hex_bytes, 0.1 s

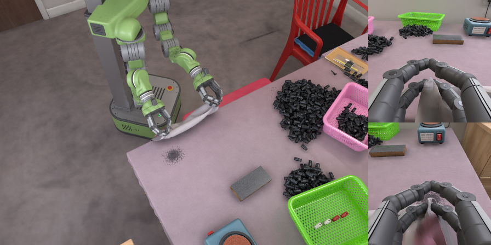R -73 983 593, 46 44 -77, -85 0 -52, 0, tips 18 -3 146, 18 5 148, -18 7 144, -18 -9 144. L 151 983 754, 55 27 -79, -82 0 -57, 0, tips 18 3 146, 18 -6 148, -18 -7 148, -18 6 148. Camera 1087, 0 84 55, 100 0 0

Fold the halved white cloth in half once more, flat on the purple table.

81180B8D08097AC7F1FED8008008008008008008008008008008008007DF8138A481181E7E8FFF800800800800800800800800800800800800
